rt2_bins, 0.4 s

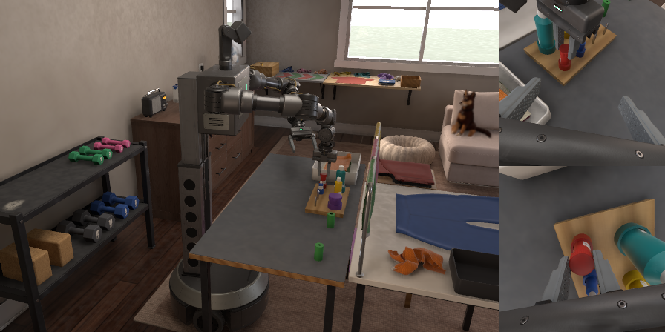R 538 -3 96, 0 0 -100, 99 -14 0, 31. L 434 113 179, 32 -71 -63, -91 -41 0, 107. Base. Camera 524 -2008 906, -16 92 -36, 98 18 1

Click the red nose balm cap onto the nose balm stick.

0 128 128 125 128 128 128 255 128 128 128 128 128 128 6 128 128 128
